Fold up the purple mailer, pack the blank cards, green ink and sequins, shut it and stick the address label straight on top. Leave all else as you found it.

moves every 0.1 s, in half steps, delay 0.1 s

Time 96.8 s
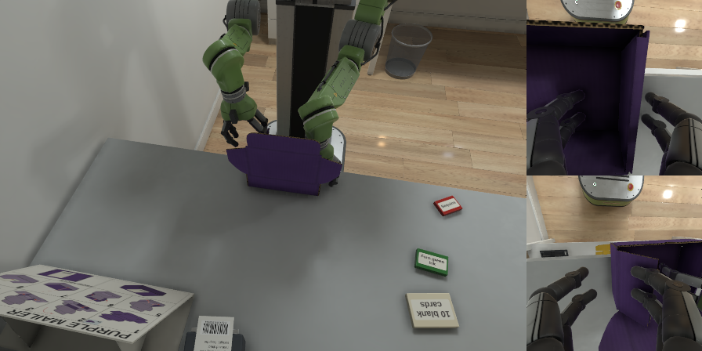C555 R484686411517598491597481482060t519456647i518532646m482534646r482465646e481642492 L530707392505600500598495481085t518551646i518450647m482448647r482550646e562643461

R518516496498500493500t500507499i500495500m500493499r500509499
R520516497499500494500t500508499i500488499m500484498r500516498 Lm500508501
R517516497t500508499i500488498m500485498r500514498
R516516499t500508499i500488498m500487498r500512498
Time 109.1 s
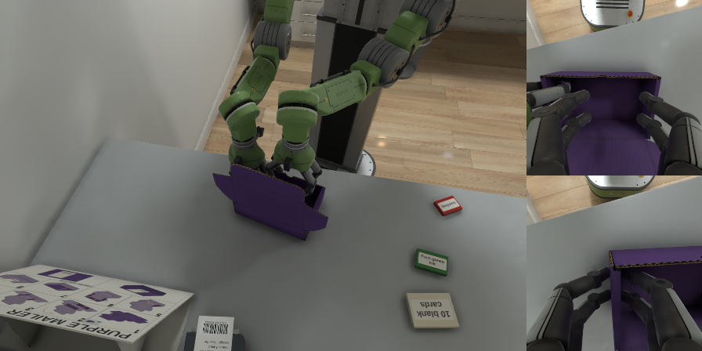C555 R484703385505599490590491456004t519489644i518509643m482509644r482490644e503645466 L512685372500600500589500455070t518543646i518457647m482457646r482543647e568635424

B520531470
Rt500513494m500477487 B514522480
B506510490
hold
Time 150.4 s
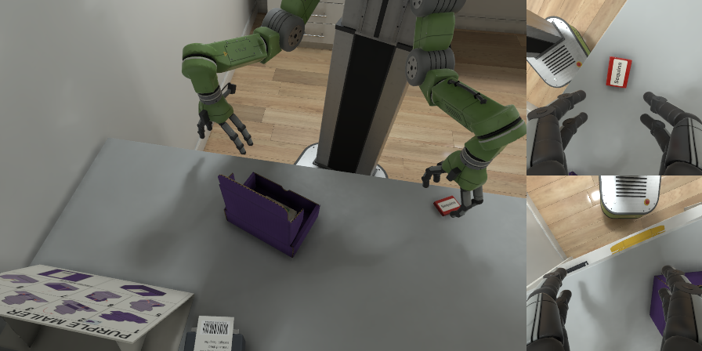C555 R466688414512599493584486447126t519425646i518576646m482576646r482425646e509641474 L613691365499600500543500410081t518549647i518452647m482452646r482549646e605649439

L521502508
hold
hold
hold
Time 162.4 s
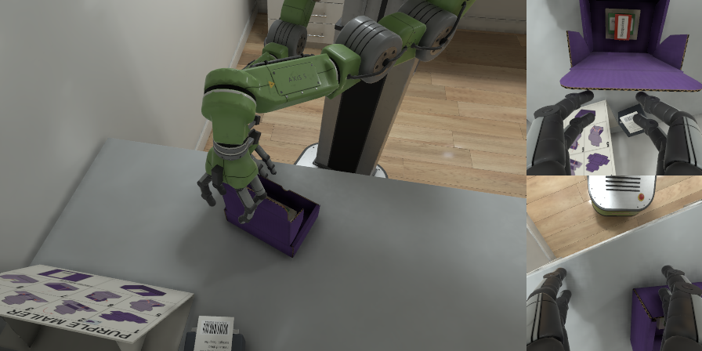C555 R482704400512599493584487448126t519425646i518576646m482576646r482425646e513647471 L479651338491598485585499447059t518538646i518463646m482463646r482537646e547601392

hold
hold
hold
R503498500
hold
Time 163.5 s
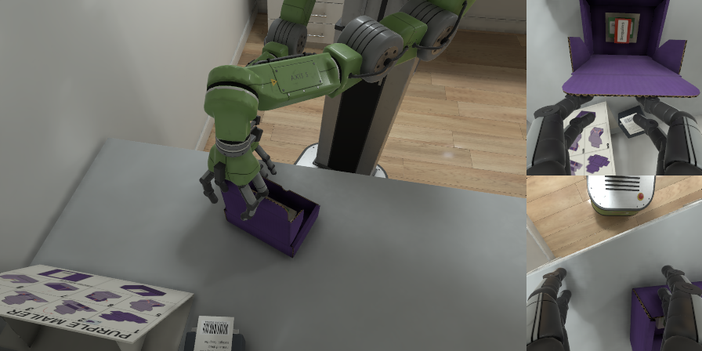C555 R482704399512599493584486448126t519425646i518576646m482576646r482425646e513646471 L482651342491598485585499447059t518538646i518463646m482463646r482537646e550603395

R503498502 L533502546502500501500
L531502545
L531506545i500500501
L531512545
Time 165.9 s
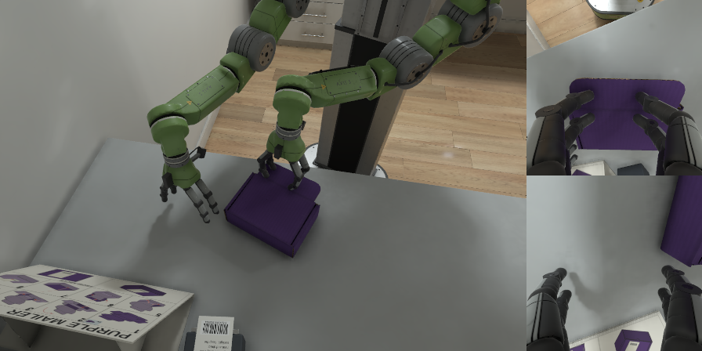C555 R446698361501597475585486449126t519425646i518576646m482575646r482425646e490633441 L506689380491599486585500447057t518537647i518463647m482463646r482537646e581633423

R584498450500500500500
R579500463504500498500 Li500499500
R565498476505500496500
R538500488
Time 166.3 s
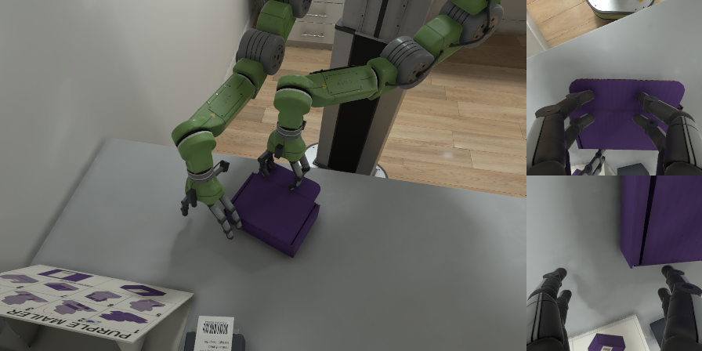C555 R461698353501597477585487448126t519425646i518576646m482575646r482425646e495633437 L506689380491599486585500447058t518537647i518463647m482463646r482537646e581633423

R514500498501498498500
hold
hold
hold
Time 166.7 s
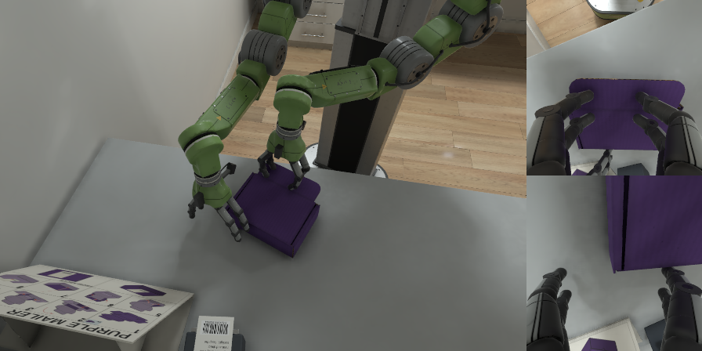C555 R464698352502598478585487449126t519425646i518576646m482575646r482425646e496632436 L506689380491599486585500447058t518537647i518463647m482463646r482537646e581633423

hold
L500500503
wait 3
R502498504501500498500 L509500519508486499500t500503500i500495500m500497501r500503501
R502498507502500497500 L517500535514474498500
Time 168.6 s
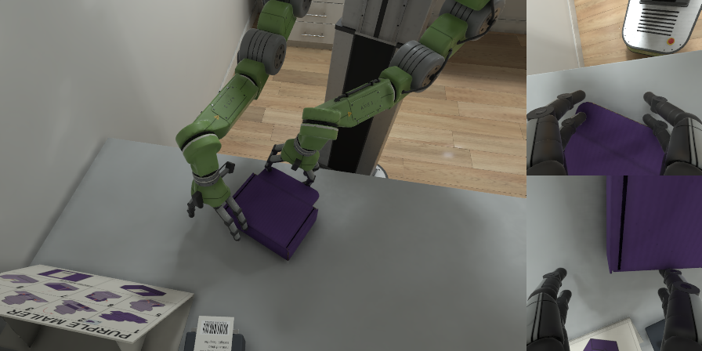C555 R463698352503598479584486448126t519425646i518570648m482575646r482425646e496631435 L511696388474595520589531466082t518549647i518451646m482449647r482555646e589637423

Ri500506497 L485486479492508521500r500493501
Ri500509496 L484476478492506521500r500488501
Ri500513495 L481466481490504517500r500484502
Ri500516494 L480462483489502515500r500479503
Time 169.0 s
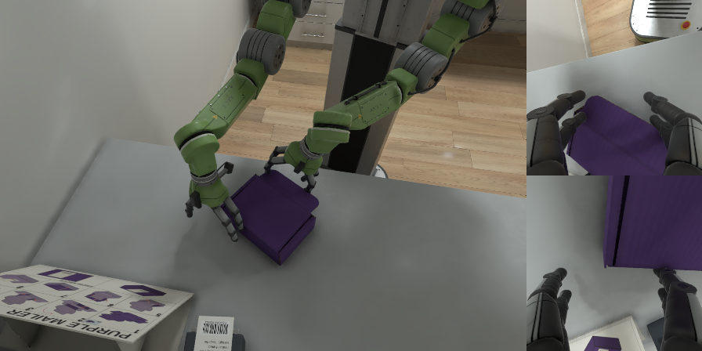C555 R463697352503598478583486447124t519425646i518565649m482575646r482425646e495631435 L510694385464592516585539464082t518549647i518451646m482450647r482563644e592638424

Ri500518493 L479464485492500511500r500476503
Ri500517493 L483476485495498504500r500478501
Ri500514493 L487494491498492496500m500508501r500482500
L492512497500486490500m500509501r500488500
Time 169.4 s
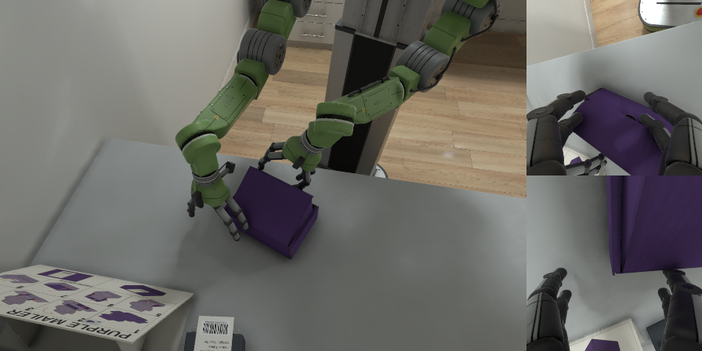C555 R464698353504598479584485447126t519425646i518579645m482575646r482425646e496631435 L506688382458590511583543466082t518549647i518451646m482444646r482545646e592638424

Ri500505497 L499524502497488488500m500511501r500494500
Ri500501500 L504526505492494487500m500511501r500499500
Ri500497502 L506528505491498489500r500509500
Ri500494503 L508522506493500490500m500510501r500511500
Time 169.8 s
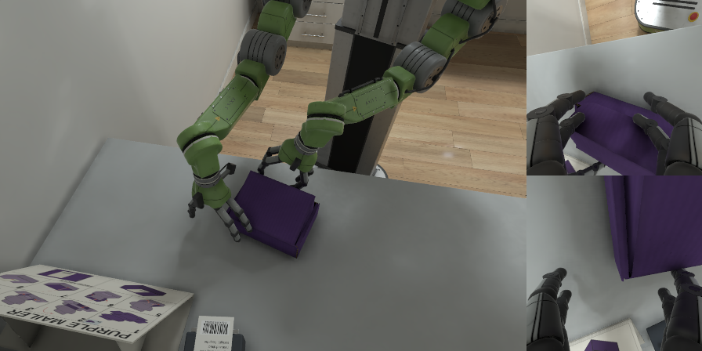C555 R464698352503598479584486447126t519425646i518586641m482575646r482425646e496631435 L506693383465593506588536469082t518549647i518451646m482448646r482537646e591638424

Ri500492504 L515500511489504487500m500510500r500510500
R500500503i500492504 L521476515488508486500t500497500i500503500m500506500r500503500
R500500500499496502500i500492504 L515462511488510486500t500496500i500504500m500502500r500496500
Ri500493503 L505460506486510485500t500492500i500511500m500505500r500487499
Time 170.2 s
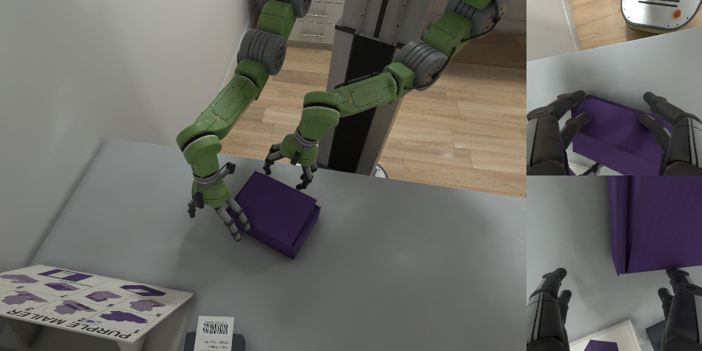C555 R464698352503598479584486448126t519425646i518580644m482575646r482425646e496631435 L509692385473596501589526462080t518548647i518452646m482456647r482547647e592638426

R502498501497498500500i500494502 L499462502486510485500t500488499i500516499m500512499r500481498
Ri500494502 L494462501488510486500t500489499i500516499m500514499r500483498
L494460501488510486500t500485498i500519497m500519497r500483497
L496464499488508486500t500501501i500496501m500497501r500507502
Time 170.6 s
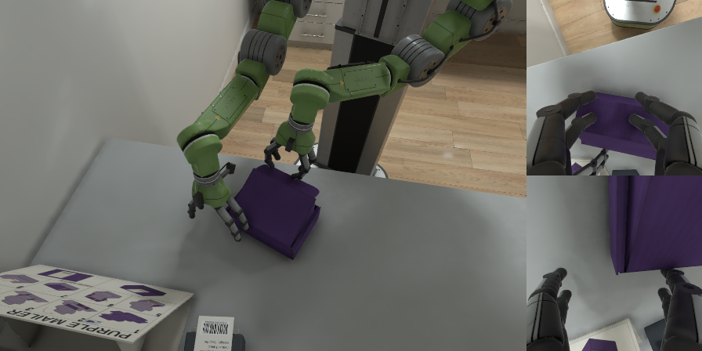C555 R464698352503597478585486449126t519425646i518574646m482575646r482425646e496632435 L509684385483598493588512453050t518535646i518469646m482468646r482529645e588634426

L492466494488508489500m500492501r500513502
Ri500499500 L489470485490508490500r500512502
Ri500501500 L481484471493506492500t500502500
L477498463
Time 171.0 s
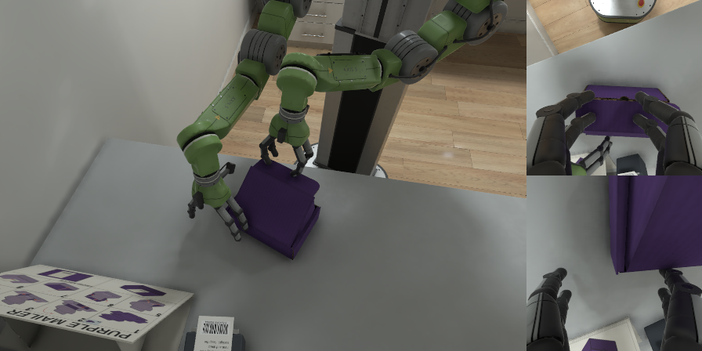C555 R464698352503597478585486449126t519425646i518572647m482575646r482425646e496632436 L507677382490599486585501448057t518537647i518464647m482464646r482537646e583630424

Ri500502500 L486502475
Ri500502499 L496502492
L502500501
hold
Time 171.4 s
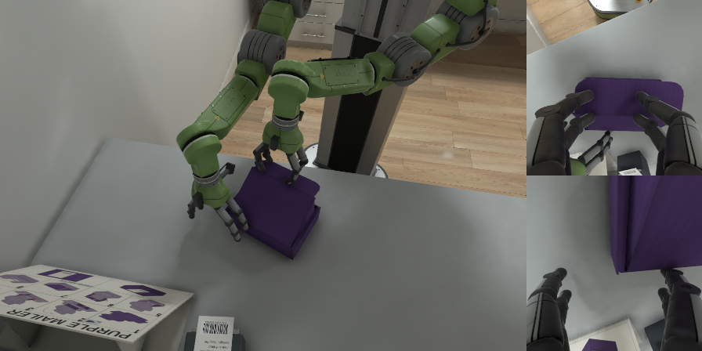C555 R464698352503597478585486449126t519425646i518574646m482575646r482425646e496632436 L504678378491599486585500447058t518537647i518463647m482463646r482537646e578629421

hold
hold
Ri500501500
L506502505504494501500t500503500i500497500m500496500r500503500
L513506512512486504500
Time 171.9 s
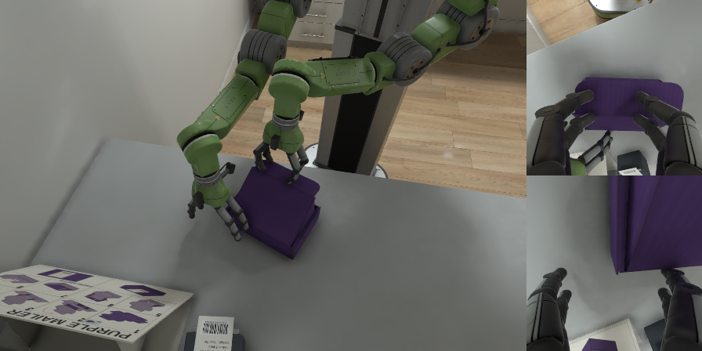C555 R464698352503597478585486449126t519425646i518575646m482575646r482425646e496632436 L504677378491599486585500447058t518537647i518463647m482463646r482537646e578629421

L519510519518480506500t500505500i500495500m500495500r500505500
L520510520518476506500t500504500i500496500m500496500r500506500
L520510520519476504500t500504500i500495500m500496500r500507500
L520510520521478505500t500504500i500495500m500496500r500508500
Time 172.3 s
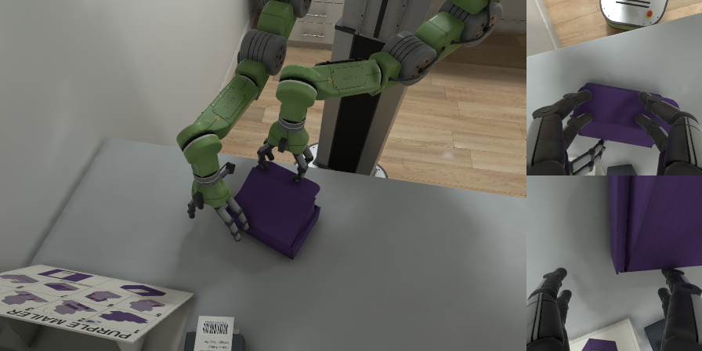C555 R464698352503597478585486449126t519425646i518575646m482575646r482425646e496632436 L507680381489599495591508460067t518542647i518459647m482458646r482542646e581629422

L520510520520478507500t500504500i500495500m500495500r500507500
L520510520518476506500t500505500i500495500m500495500r500508500
L518518516515484506500
L515532511511498508500r500501500
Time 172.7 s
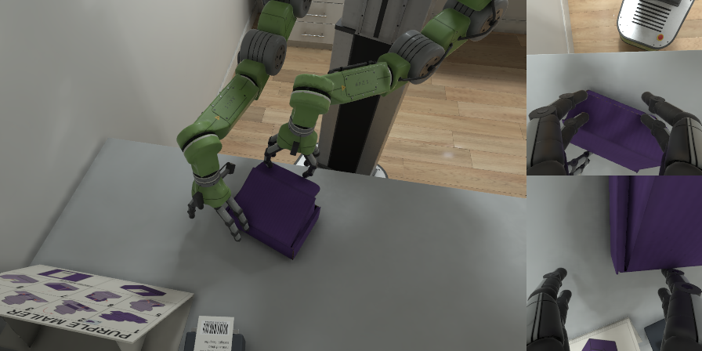C555 R464698352503597478585486449126t519425646i518575646m482575646r482425646e496632436 L511682386484598507596517479078t518547647i518453647m482453646r482550646e586629423

L510542507509506511500m500499500r500497500
L508544506505508514500
L506538502502512511500
L502526494499516509500
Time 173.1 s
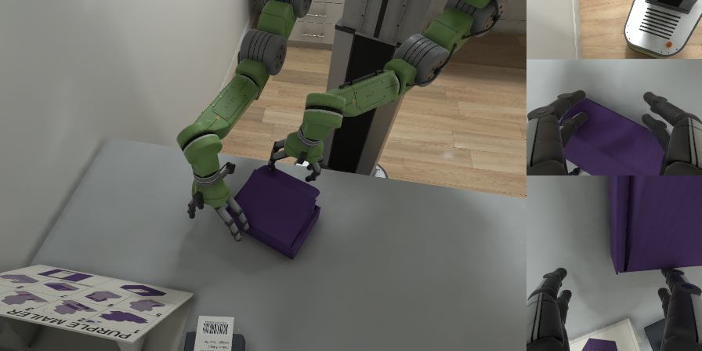C555 R464698352503597478585486449126t519425646i518575646m482575646r482425646e496632436 L513691388476596515594527478082t518549647i518451647m482451646r482550646e591634424

L497516488495518506500r500499500
L496514485494518505500
L496508485495516504500
L495498489495510504500
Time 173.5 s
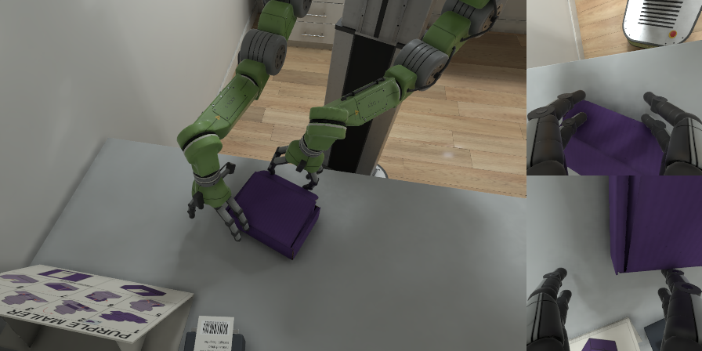C555 R464698352503597478585486449126t519425646i518575646m482575646r482425646e496632436 L513695385473595516589531466082t518549647i518451647m482450646r482550646e590636423

L496492492493504502500r500499500
L498492493493504502500
Ri500501499 L494488491496500505500m500501501
L491482489501494508500r500498500
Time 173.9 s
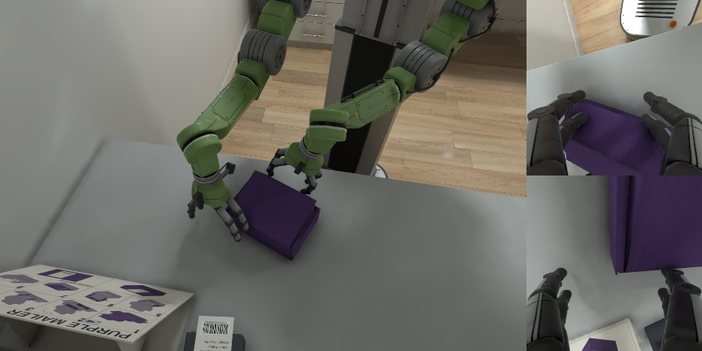C555 R464698352503597478585486449126t519425646i518575646m482575646r482425646e496632435 L512694383472595513586531460082t518549647i518451647m482450646r482550646e590636423

L489476485502494507500
L489470482500496500500r500499500
L489468482495498496500r500501500
L491472486491500496500m500501500r500501500
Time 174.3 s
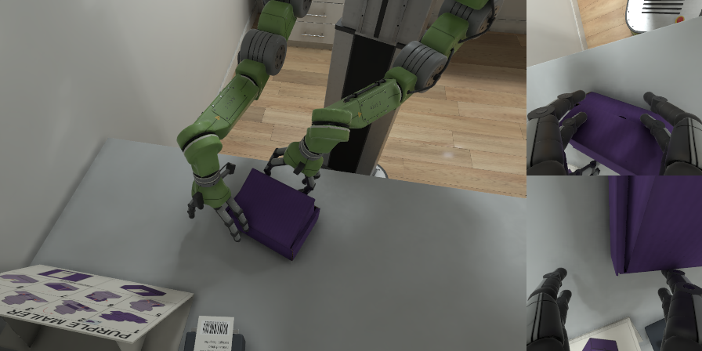C555 R464698352503597478584486448126t519425646i518575646m482575646r482425646e496632435 L510690380468594514586535462082t518549647i518451647m482450647r482549646e589635421

L496492492490498493500
R502498504500498500500 L497514498490490490500
L501534506494486491500
L508548513499488494500m500502500
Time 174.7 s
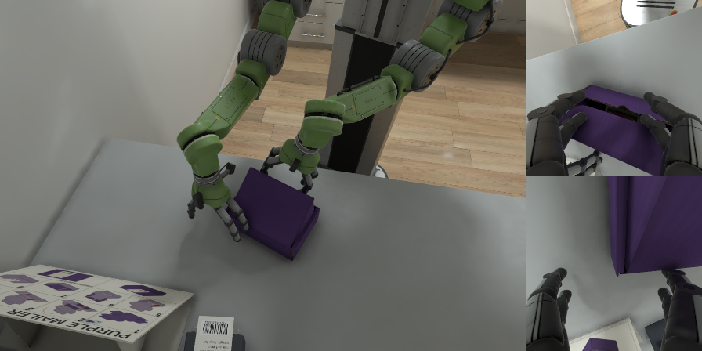C555 R464698352503598478584486448126t519425646i518575646m482575646r482425646e496632435 L508688378472596507588528461082t518549647i518451647m482450647r482549646e587634421

L511540515497494498500
L512520514493502500500
L512500514491504499500m500503500
L509486514494500495500
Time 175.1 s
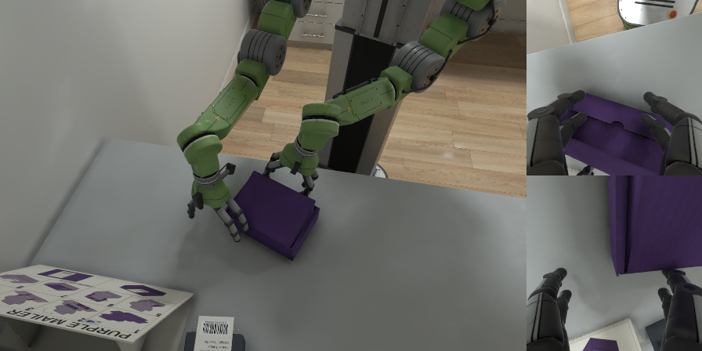C555 R464698352503598478584486448126t519425646i518576645m482575646r482425646e496632435 L510696381474596503589525462082t518549647i518451647m482450647r482549646e589637424

L508482516498494496500m500501500
L510486520502490501500m500499500
Ri500500501 L507482518500494503500t500499500i500501500m500502500r500498500
L500474510494504495500t500495500i500508500m500508500r500492500
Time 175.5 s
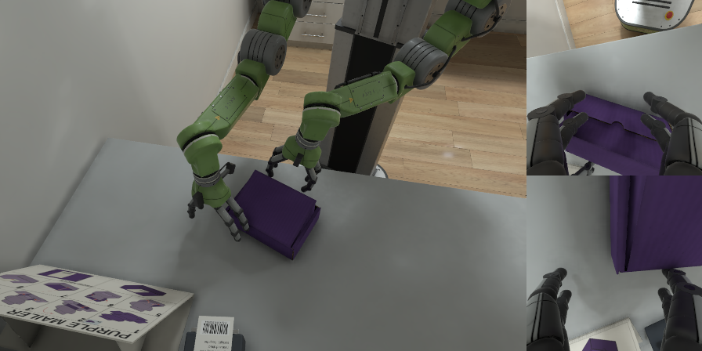C555 R464698352503598478585486449126t519425646i518576645m482575646r482425646e496632435 L512693384475597500591523465082t518549647i518451647m482452647r482549646e592636426

L495468504488510489500t500498500i500502500m500502500r500498500
L493466500487512488500t500496500i500504500m500503500r500496500
Ri500499500 L491466499488514489500i500505500m500504500r500495500
L493468500488514486500i500505500
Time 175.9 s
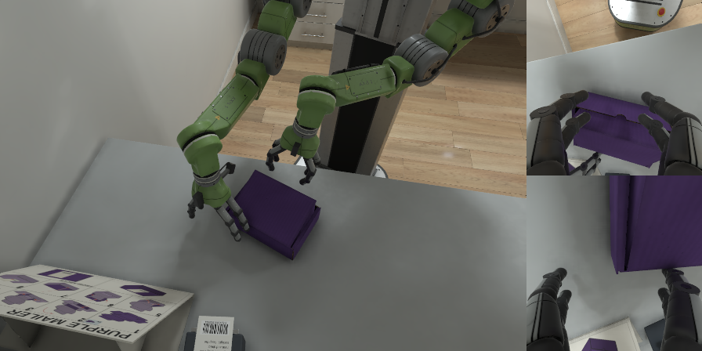C555 R464698352503598478585486449126t519425646i518576646m482575646r482425646e496632435 L511685384481598493589514457073t518545647i518456647m482456647r482544646e589633426

L491466496488512486500t500496500i500505500m500505500r500495500
L485468489488512489500t500495500i500504500m500504500r500496500
L479478477491510491500t500495500
L476490465t500498500i500503500m500503500r500497500
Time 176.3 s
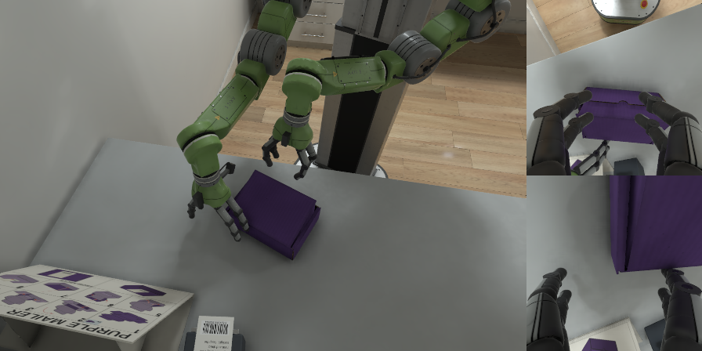C555 R464698352503598478585486449126t519425646i518575646m482575646r482425646e496632435 L509679383489598487586503449064t518541647i518461647m482461647r482539646e584631425

L479498467t500494500i500510499m500511499r500490499
L492498484t500498500i500503500m500503500r500497500
L501498498i500498500m500497500r500502500
hold
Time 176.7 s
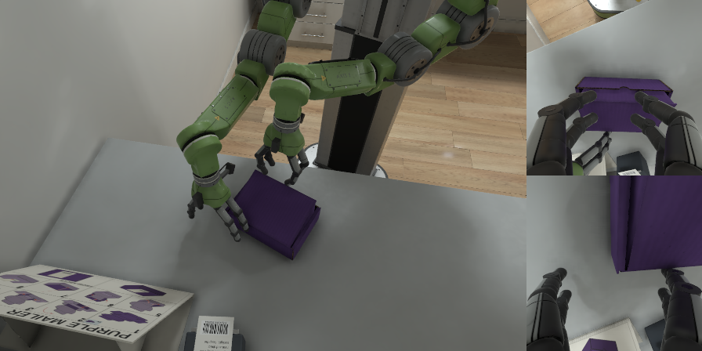C555 R464698352503598478585486449126t519425646i518575646m482575646r482425646e496632436 L505679376491599486585500447052t518536647i518468646m482468646r482532646e578629421

Lt500501500m500496500
hold
R498496503 L500504500
R475478514499502502500 L498524499498502499500
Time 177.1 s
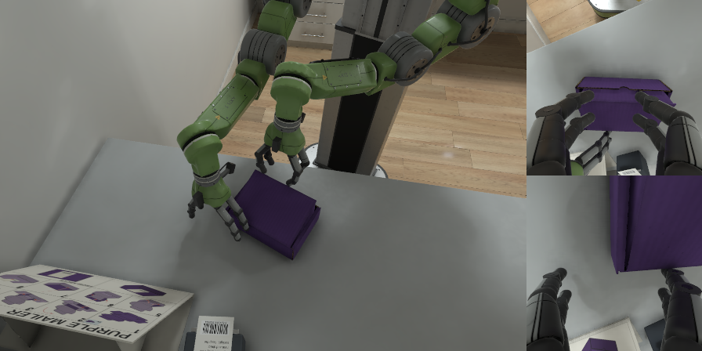C555 R464698352503598478585486449126t519425646i518575646m482575646r482425646e496632436 L505678377490598486585500447057t518537647i518463647m482463647r482537646e578629421

R451458526 L500544497
R440448531497502500500 L501552498
R443450530497502500500 L501550498
R466470520 L501544498
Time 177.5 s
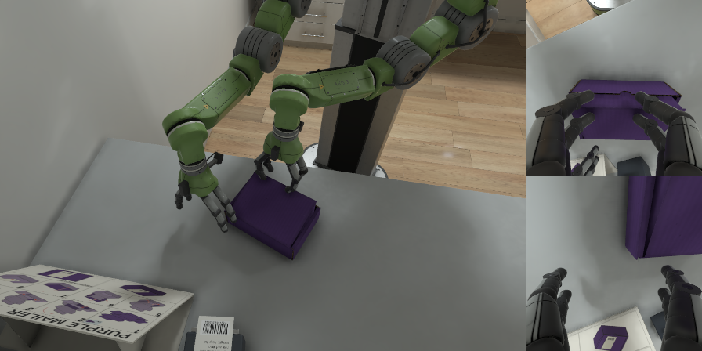C555 R455691357502597476584486448126t519425646i518575646m482575646r482425646e493631438 L504686376491599485584500446058t518537647i518463647m482463647r482537646e578632421

R490488507 L501532498499502502500
L502518501
L503506502
R503500500
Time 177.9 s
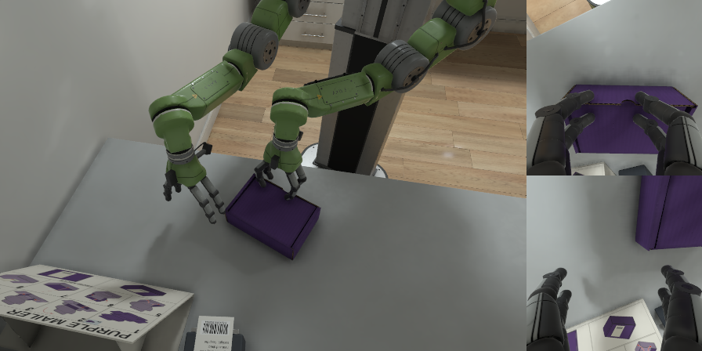C555 R450687359502597476584485448126t519425646i518575646m482575646r482425646e491630439 L504693376490598485584500445058t518537647i518463647m482463646r482537646e579634421

hold
R502494501499498502500t500503501i500497501m500498501r500503501 L503496502
R506470505501490506500t500504502i500495502m500497501r500505502 L504464501
R509446509501480508500t500511503i500486504m500487504r500515504 L505428494498500499500t500498500i500501500m500502501r500498501
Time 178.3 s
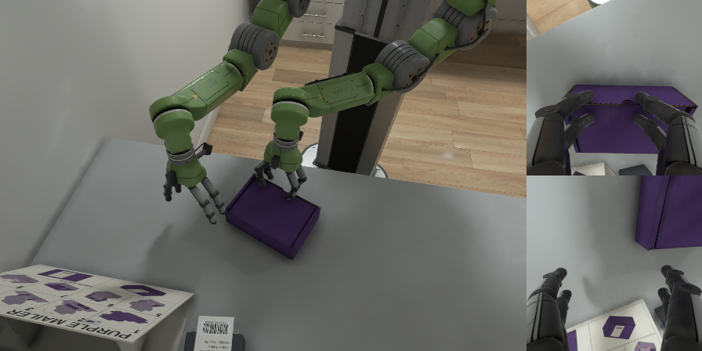C555 R450687359502597476584486448126t519425646i518575646m482575646r482425646e491630439 L504693376490598485584500445058t518537647i518463647m482463646r482537646e579634421

R512452511502474511500t500504500i500497500m500495500r500504500 L513424475492506494500t500496499i500506499m500506499r500494499e487482488
R513472512503468512500i500499498m500497499r500501498 L523442452487512488500t500499500i500501500m500502500r500498500
R515484511503466512500t500500498i500501497m500500498r500498497 L528468434483516485500
R512490511503466512500t500502499i500498499m500497499r500501499 L532484426480518483500t500500501i500500501m500500501r500500501
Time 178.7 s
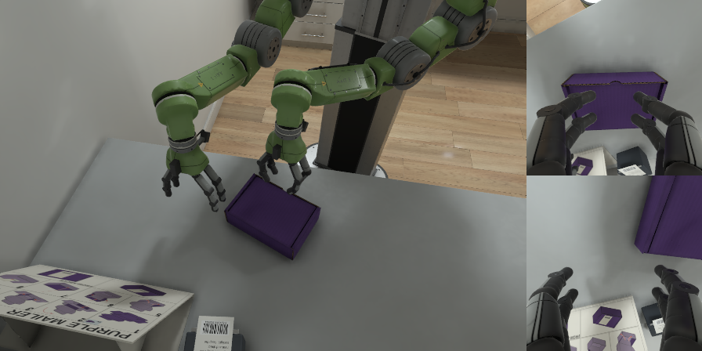C555 R452677361498597477595495468119t519432647i518567647m482567647r482433647e494629441 L508678368495597478580491441053t518535646i518466646m482466646r482534646e577631418

R512494511503466512500t500504500i500496500m500496500r500504500 L533492425479518482500t500496499i500507499m500506499r500494499
R515494513502468511500t500505500i500495500m500495500r500505500e512500511 L533492425477518483500t500498500i500501500m500501500r500499500
R515494513501468513500i500495500m500495500e512500511 L534492426476518485500
R513494512502466514500t500505500i500494500m500495500r500506500e512502511 L536494427477518483500i500500501m500500501r500500501
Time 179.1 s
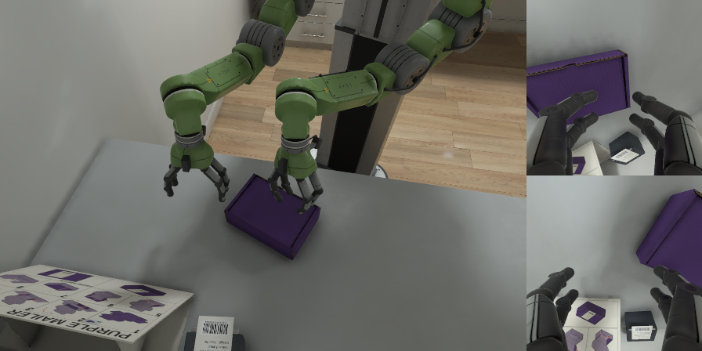C555 R454676363495597478599503490111t519436647i518563647m482563647r482437647e496630443 L514677352502594466570474434047t518533646i518469646m482469646r482531646e576632416

R513496512503466512500t500509500m500495500e512502511 L534494426477518483500t500499500i500501500m500501500
R513496512503468512500t500509500i500493500m500495500r500506500 L533494425477520483500r500499500
R513498512503468512500t500508500i500495500m500495500 L533494425477520483500
R513498512502466514500t500506500i500494500m500493500r500506500 L534492426478518486500t500497500i500502500m500502500r500498500
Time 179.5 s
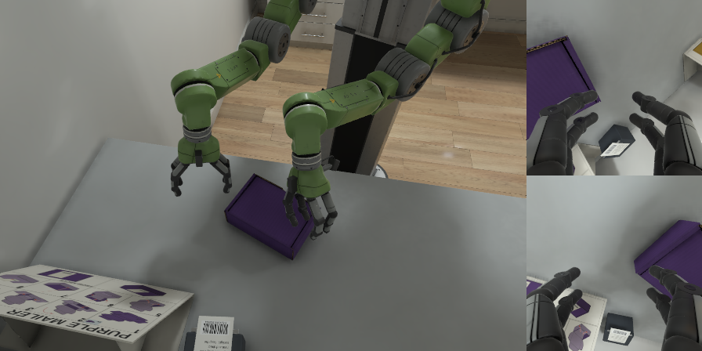C555 R457676366491597477598513516095t519446647i518557647m482556647r482443647e499631446 L521676336508587451556456430048t518533647i518468647m482468647r482532647e577634413

R512498514501466513500t500505500i500495500m500495500 L534492426478518486500t500496499i500505499m500505499r500494499
R512496514502468511500t500505500i500493500m500493500r500507500 L534492426476520485500t500498500i500501500m500502500r500499500
R513496512503468512500t500506500i500495500r500510500 L534494426476520485500
R513496512503468512500t500506500i500493500m500493500r500506500 L534494426477518483500t500499500i500500501m500501500r500500501
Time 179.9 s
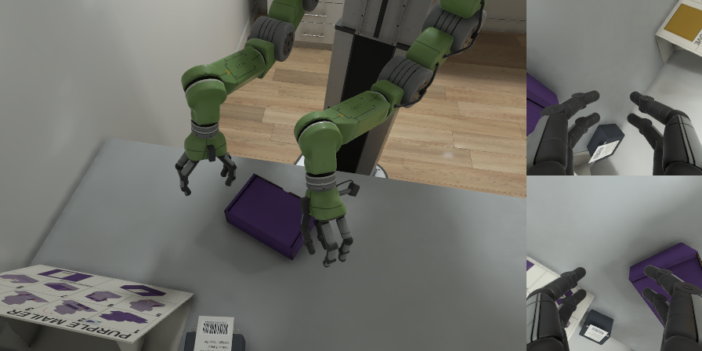C555 R459675368487596476589522540081t519453647i518550647m482550647r482449647e502632450 L529674318509577437540439431042t518529646i518471646m482471646r482528646e579637410

R513498512503466512500t500506500r500505500 L534494426477518483500t500497499i500506499m500505499r500494499
R512498514502466514500t500505500i500493500m500493500r500505500 L533494425476520485500t500498500i500502500m500502500r500498500
R512498514501468513500r500505500 L534494426476520485500t500498500i500503499m500503500r500496499
R512496514502468511500t500504500i500493500m500493500r500507500 L534492426477520483500t500494499i500509498m500509498r500491498
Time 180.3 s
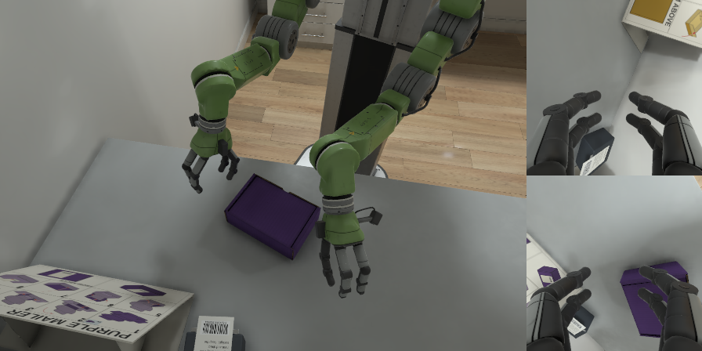C555 R462675371484595474573529562067t519460647i518543647m482543647r482457647e505634454 L536673301509565425522425437037t518527646i518474646m482474646r482526646e581639407

R512496514503466512500t500505500 L534494426477520483500t500499500i500502500m500501500r500498500
R511498513503470512500t500505500i500495500m500495500r500505500 L532494432478518486500t500501501i500498501m500498501r500503501
R507498508501482508500t500504500i500495500m500495500r500505500 L521496458486512492500
Ri500497500m500497500r500503500
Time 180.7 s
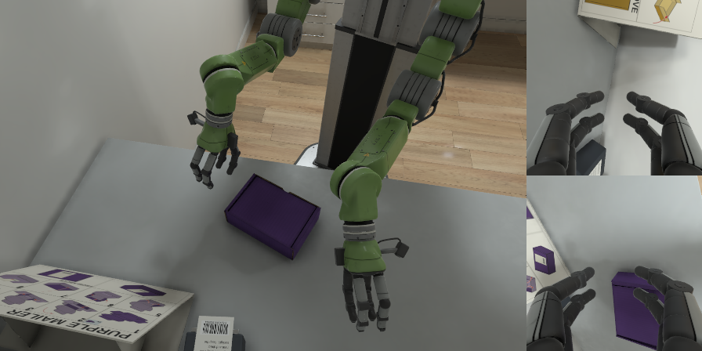C555 R464674373482594471552534578055t519466647i518536647m482536647r482463647e508635459 L543672284505552415504415448032t518525646i518477646m482476646r482523646e583640402

Rt500508498i500489498m500489498r500511498
R500500503t500501500i500498500m500498500r500502500 Lm500499500
hold
hold
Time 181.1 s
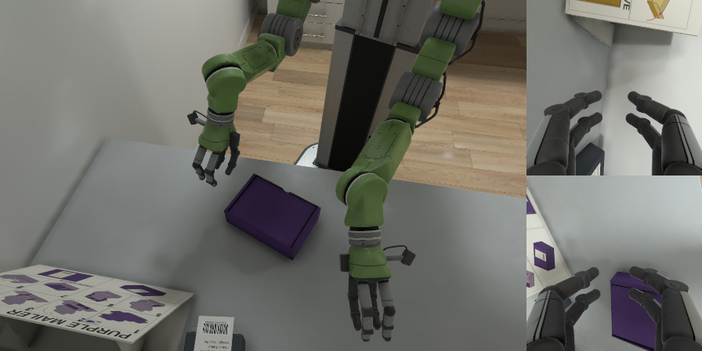C555 R464674373481594471550535580041t519471646i518529646m482528646r482471646e508635459 L544671283503550414502414450036t518527647i518474647m482474647r482526647e584641402

B501497500
B504489498
L499498502498500499500 B508476495
B512464492
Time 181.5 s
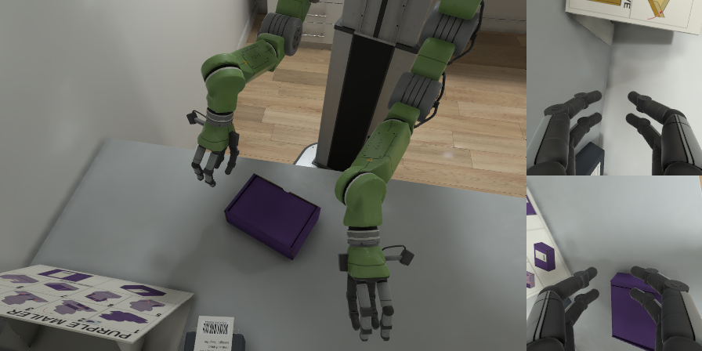C555 R463674374481594471550535579047t519469647i518531647m482531647r482468647e506635460 L543672283503550414502414450036t518527647i518474647m482474647r482526647e582641402

B516454490
B519447489
L496498505 B520443488
B519442488
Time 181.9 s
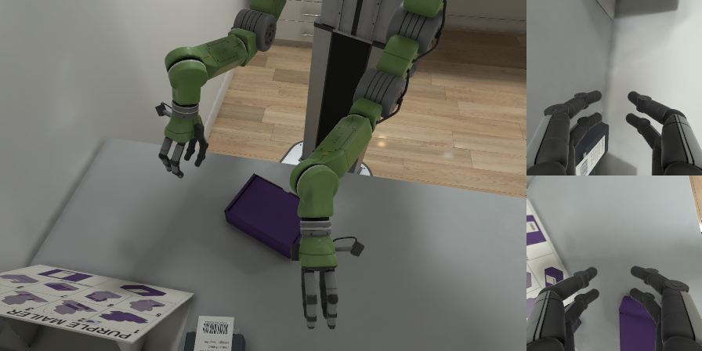C555 R439674382481594471552535578047t519469647i518531647m482531647r482468647e486635466 L516671289501550413500413450036t518527647i518474647m482474647r482526647e560641407

B519444488
B517449489
B515455490
B512464492
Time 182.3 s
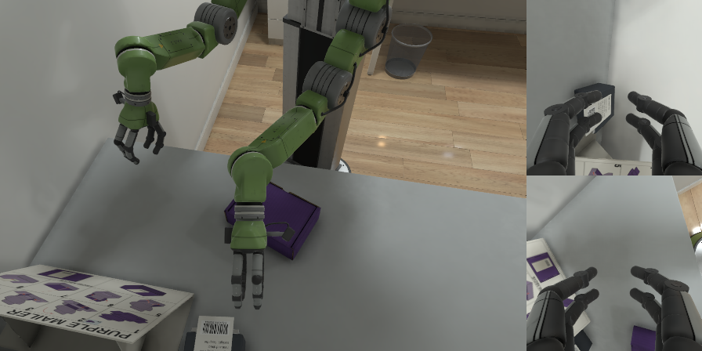C555 R410674393480594472555535576047t519469647i518531647m482531647r482468647e460635476 L484671297498550413498413451036t518527647i518474647m482474647r482526647e532641414

R506498499500500500500 B509476495
B504489498
hold
hold
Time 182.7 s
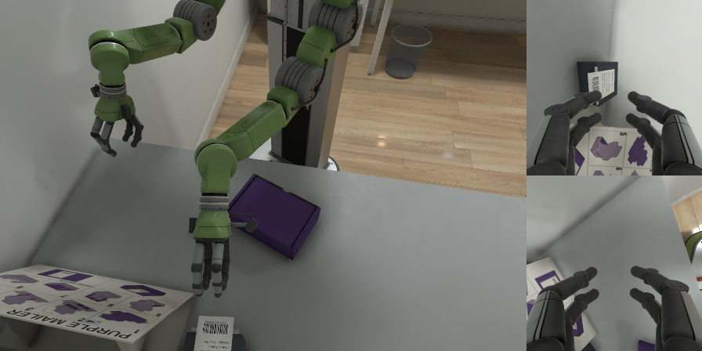C555 R396675399480594472557534575047t519469647i518531647m482531647r482468647e449635481 L468671302497549413497413451036t518527647i518474647m482474647r482526647e520641417

hold
hold
hold
hold
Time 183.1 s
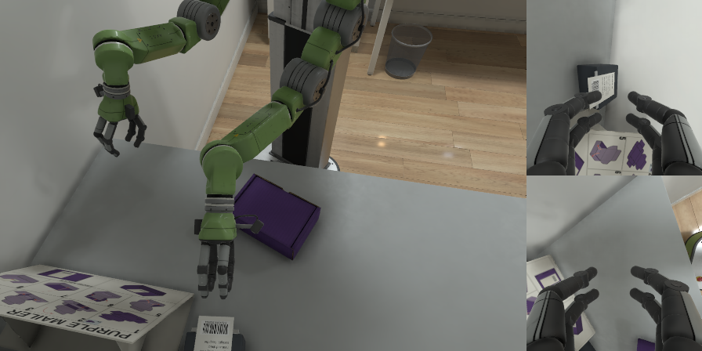C555 R399674398479594472556535575047t519469647i518531647m482531647r482468647e449635480 L471671301496550413498413450036t518527647i518474647m482474647r482526647e520641417

hold
hold
hold
L503542500
